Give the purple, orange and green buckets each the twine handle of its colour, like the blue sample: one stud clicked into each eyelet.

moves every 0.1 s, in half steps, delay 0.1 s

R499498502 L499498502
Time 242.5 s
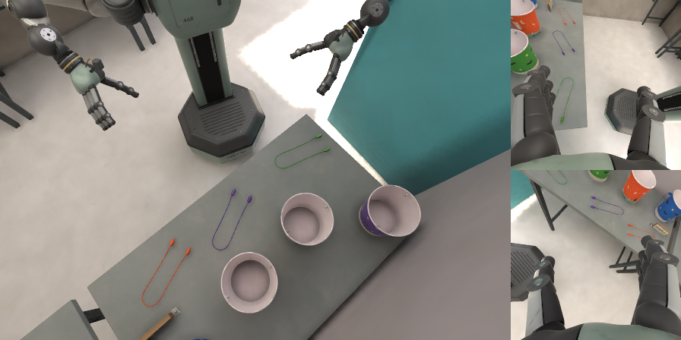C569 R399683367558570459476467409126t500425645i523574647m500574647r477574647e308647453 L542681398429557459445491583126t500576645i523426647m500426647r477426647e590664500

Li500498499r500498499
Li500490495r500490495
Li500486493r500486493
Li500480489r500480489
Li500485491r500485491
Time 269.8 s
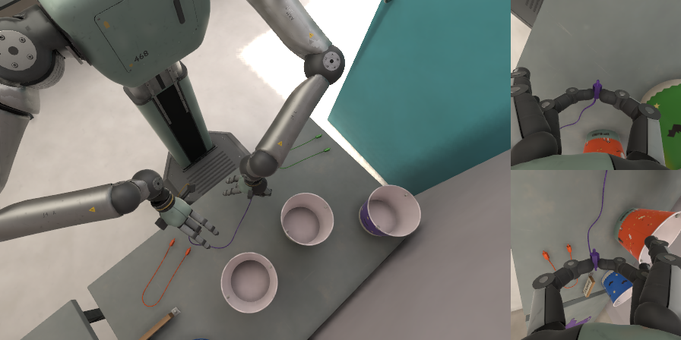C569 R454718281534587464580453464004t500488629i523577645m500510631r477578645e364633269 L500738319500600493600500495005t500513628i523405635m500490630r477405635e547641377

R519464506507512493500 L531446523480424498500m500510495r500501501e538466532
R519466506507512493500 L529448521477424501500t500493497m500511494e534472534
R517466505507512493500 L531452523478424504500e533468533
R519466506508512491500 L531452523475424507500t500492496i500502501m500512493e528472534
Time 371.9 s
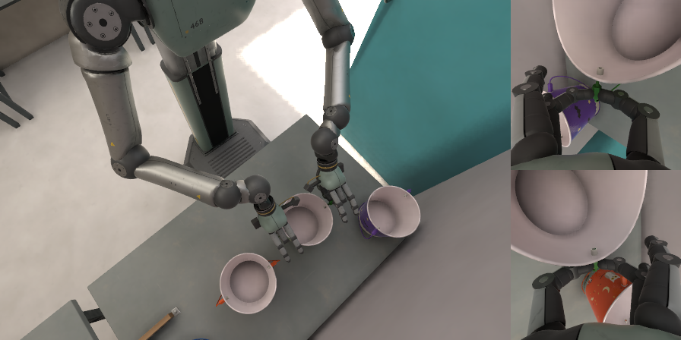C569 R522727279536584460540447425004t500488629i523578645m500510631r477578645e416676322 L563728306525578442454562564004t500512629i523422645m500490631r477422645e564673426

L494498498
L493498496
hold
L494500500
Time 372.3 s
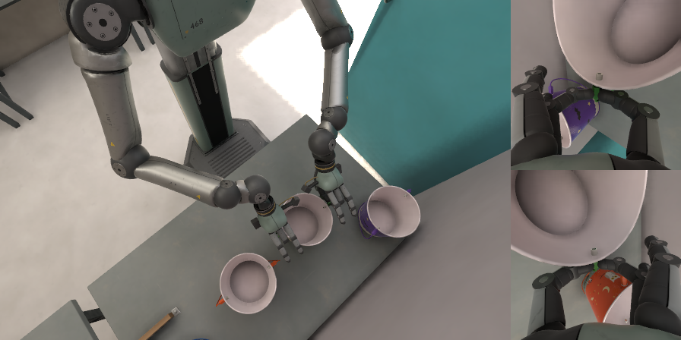C569 R522727278535584459540447425004t500488629i523578645m500510631r477578645e416676322 L562728305525578443454562564004t500512629i523422645m500490631r477422645e564673426

L494502500
L493504499
L493504496
R503498505 L493502496
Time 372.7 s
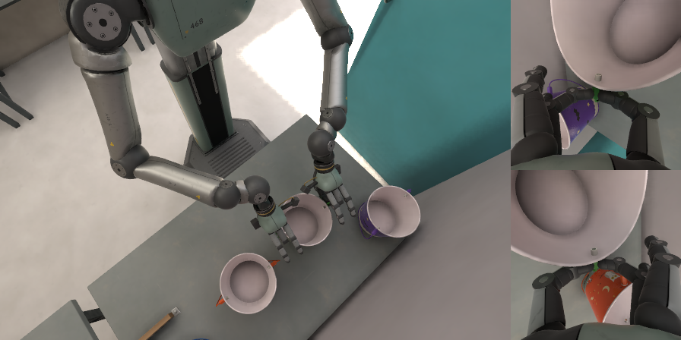C569 R522727278535584459540447425004t500488629i523578645m500510631r477578645e416676322 L561729305525578443454562564004t500512629i523422645m500490631r477422645e563673425

Rt500521484m500466464
hold
hold
L493500499
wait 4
R509498508 L493498499
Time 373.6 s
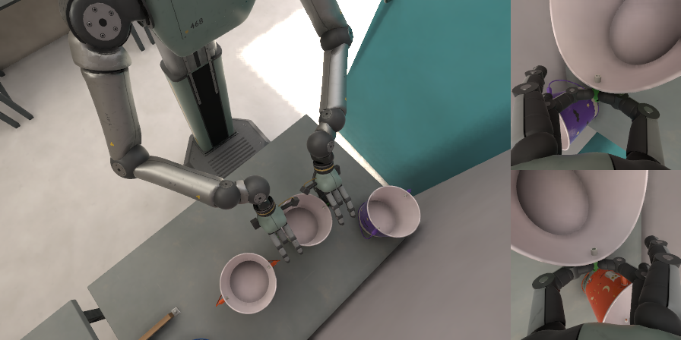C569 R522727278535584459540447425004t500488629i523578645m500510631r477578645e416676322 L561729304525578443453562563004t500512629i523422645m500490631r477422645e563673425

R512498510 L491496498
R512498510 L488496498
R511496512 L484496494
R511496512 L482496493
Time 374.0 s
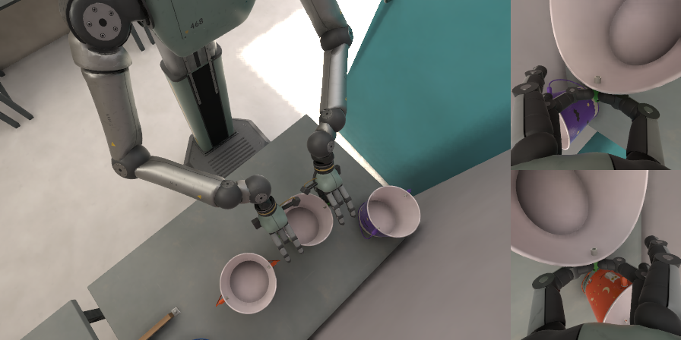C569 R523727279535584459540447425004t500488629i523578645m500510631r477578645e417677322 L561729304525578443453562563004t500512629i523422645m500490631r477422645e563673425

R512496513e511496493 L478496492
L477496491
R512498513 L477496491
hold
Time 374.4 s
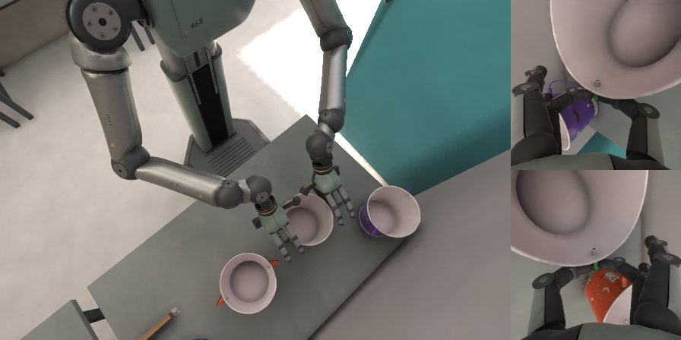C569 R523727279535584459540447425004t500488629i523578645m500510631r477578645e417676321 L560729304526578443453562563004t500512629i523422645m500490631r477422645e563673424

Rt500522482m500467468
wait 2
R509496511 L484498497
R504496508 L490498499
R499496504 L496496502
R494496500 L499496504
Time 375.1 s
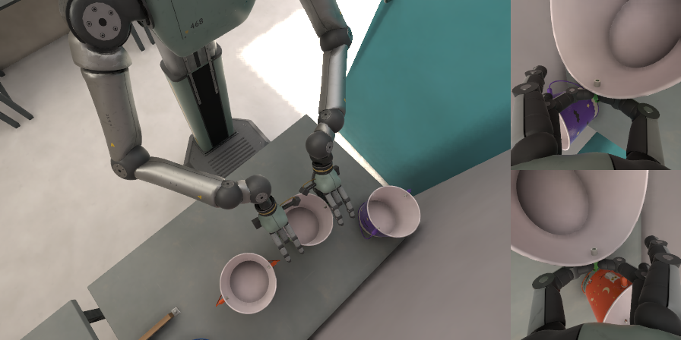C569 R523727279535584460540447425004t500488629i523578645m500510631r477578645e417676321 L560728304525578443453562563004t500512629i523422645m500490631r477422645e563673425

L500498506
hold
R497500500
hold
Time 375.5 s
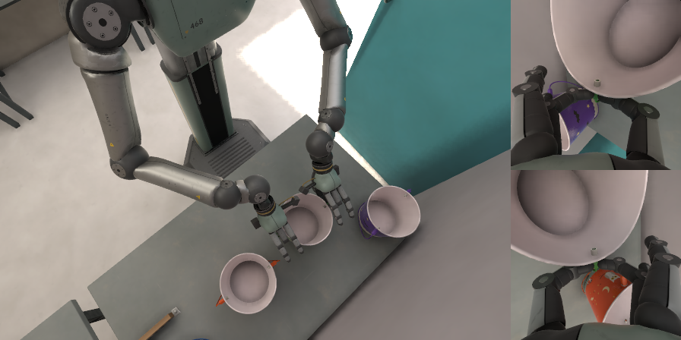C569 R522727279536584460540447425004t500488629i523578645m500510631r477578645e416676321 L560728304525578442454562564004t500512629i523422645m500490631r477422645e563673425

hold
R499498502 L502498501
Rt500517487m500472477 Lt500483487m500528478
Rt500506496m500489494 L499498502t500494496m500511494
Rt500499500m500499500 Lt500501500m500501500
R500498503m500501500 Lm500499500
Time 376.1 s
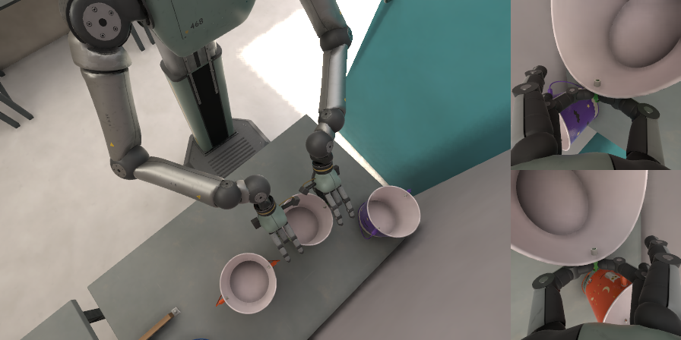C569 R522727279536584460540447425004t500488629i523578645m500510631r477578645e416676321 L560728304525578443454562564004t500512629i523422645m500490631r477422645e563673425

Rt500499500 Lt500501500
Rt500499500m500501500 Lt500501500m500499500
Rt500497500m500503500 Lt500503500m500497500
Rt500493499i500508496m500508499r500508496 Lt500507500i500492496m500493499r500492496
Rt500493500i500516491r500516491 Li500486492m500492499r500487493
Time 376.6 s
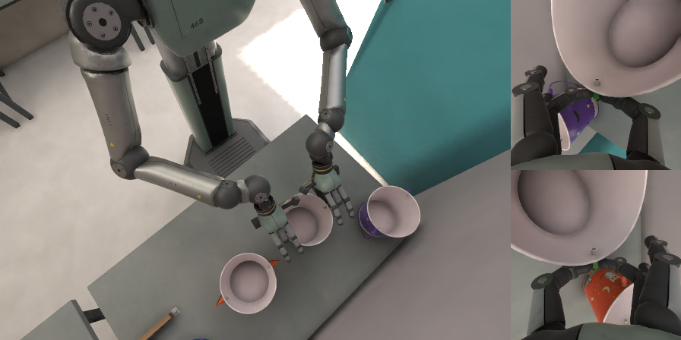C569 R522727279536584460540447425009t500485629i523578645m500512632r477578645e417676321 L560728304525578443454562564009t500515629i523422645m500488631r477422644e563673425

Rt500496500i500517490m500505499r500517490 Lt500504500i500482488m500495500r500486492
Ri500516490m500501500r500515490 Li500487491m500498500r500487492
Ri500510493r500511492 Li500489492r500490493
Ri500507495 Lr500491493
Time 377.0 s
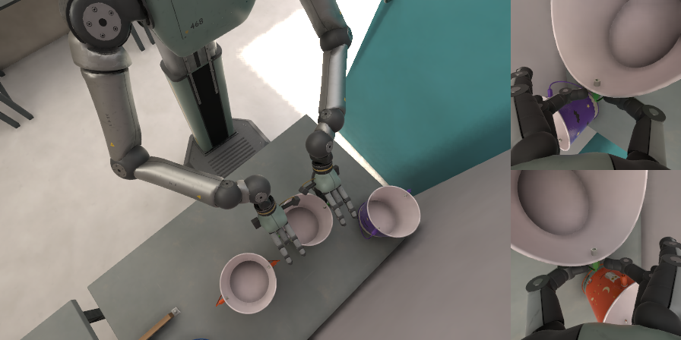C569 R522727279536584460540447425020t500480629i523597634m500518631r477597634e417676321 L560728304525578442454562564020t500519629i523404634m500482631r477405635e563673425

Rr500504497e506516521 Li500495496
Re509530545
Ri500502498e512532554 L500498503
R500498503r500502498e513526553 L500498503r500499499
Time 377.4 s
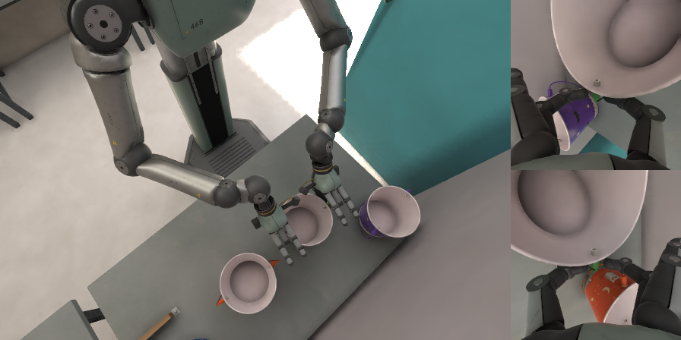C569 R522727279536584460540447425020t500480629i523601631m500518631r477601631e418681329 L560728304525578443454562564020t500520629i523398630m500482631r477398630e563673425

Rr500502498e514524551
Re515522547
R499498502e518520544
R493492505500500500500t500501500m500499500e513514537 L498492506t500499499m500502499
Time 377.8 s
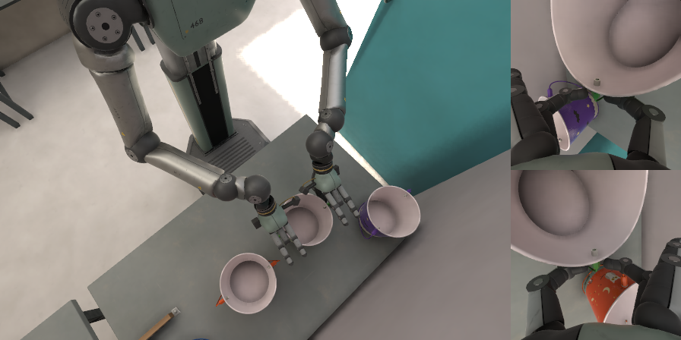C569 R522727279536584460540447425020t500480629i523601631m500518631r477601631e421686340 L560728304525578443454562564020t500520629i523398629m500482631r477398629e563673425

R485478511e502508525 L496480517t500496498i500502502m500506497r500502502
R476464516e490506521 L493466530t500499500i500499500m500502500r500499500
R467454524 L488456542t500496499i500503502m500506498r500503503
R457444529 L483448554t500501501i500499499m500498502r500500499
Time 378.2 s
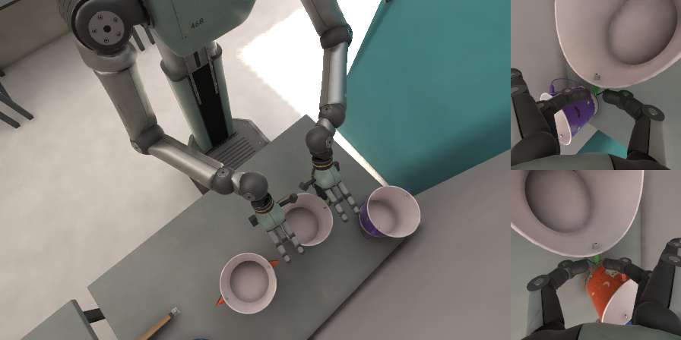C569 R519722281536584460540447425018t500481629i523601631m500517631r477601631e419688347 L559723308525578442454562564015t500518628i523398630m500485629r477397629e563674430

R448438537 L477440564t500501501i500498498e494512545
R438436542 L473436569r500497497
R436438545 L467436569m500498500r500498498
R440444541 L469444565m500499500
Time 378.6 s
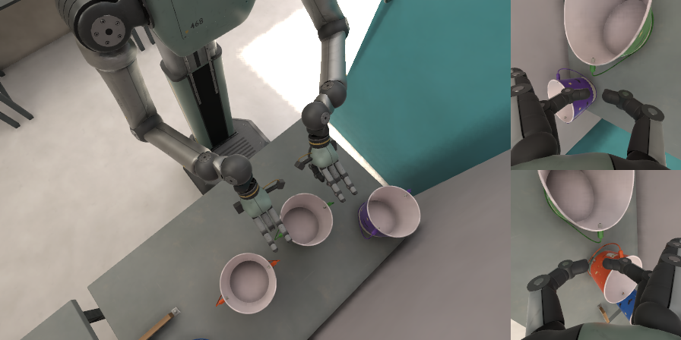C569 R507709289536584459540447425018t500481629i523601631m500517631r477601631e418691363 L554710322525578442454562563017t500518629i523400631m500484631r477401632e559678440

R445450534 L472450558
R454460529 L477460549
R465470523 L482468537r500497498
R474478515 L488480527e393528478
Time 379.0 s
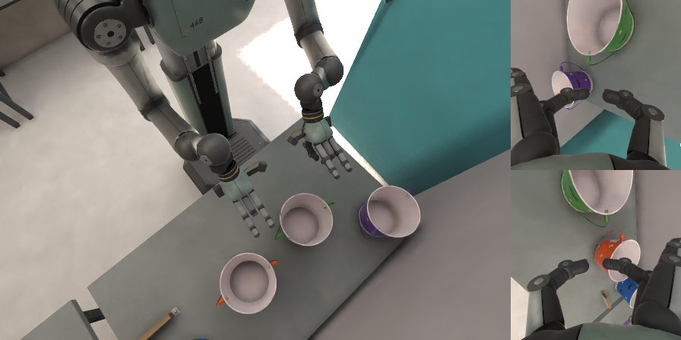C569 R496699296536584459540447425018t500481629i523601631m500517631r477601631e421691378 L549700334525578442454562563017t500519629i523400631m500483631r477402633e534689442

L492492512r500496496e448510485
L497498503r500497497e485502493
R502498501
R500498503
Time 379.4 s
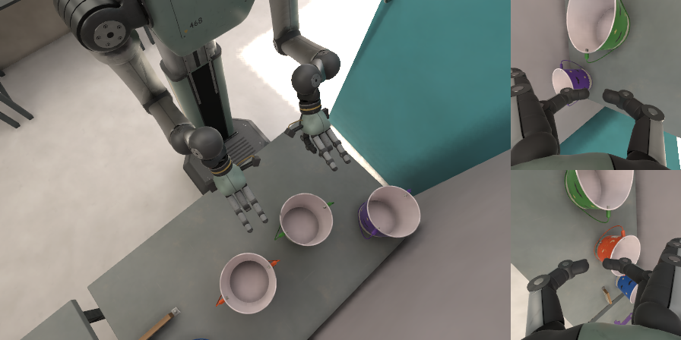C569 R494697297535584459540447425018t500481629i523601631m500517631r477601631e422691379 L548698336525578442454562563018t500519629i523399631m500483631r477398630e527690440

hold
hold
hold
hold
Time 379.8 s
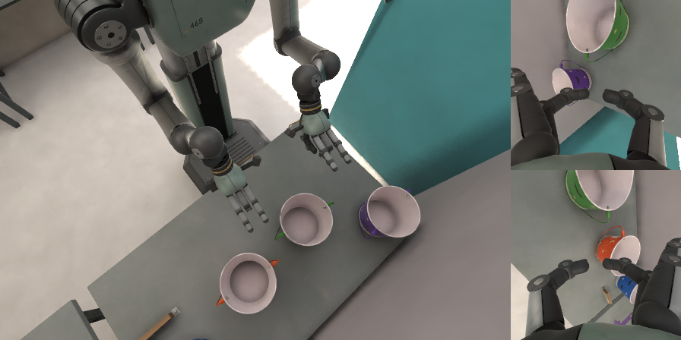C569 R494697298535584459540447425018t500481629i523601631m500517631r477601631e421691379 L548698336525578442454562563018t500519629i523399631m500483631r477398629e527690440

hold
hold
hold
hold
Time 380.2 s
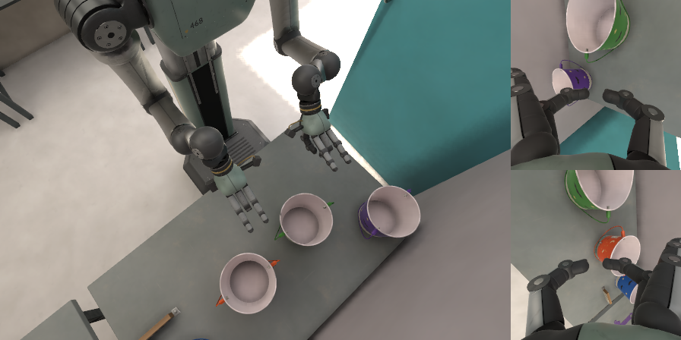C569 R494697298535584459540447425018t500481629i523601631m500517631r477601631e421691379 L548698336525578442454562563018t500519629i523399631m500483631r477398629e527690440

hold
hold
hold
hold
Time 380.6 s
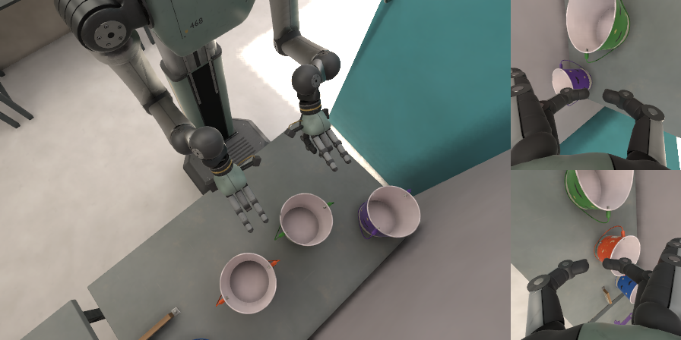C569 R494697298535584459540447425018t500481629i523601631m500517631r477601631e421691379 L548698336525578442454562563018t500519629i523399631m500483631r477398629e527690440

done
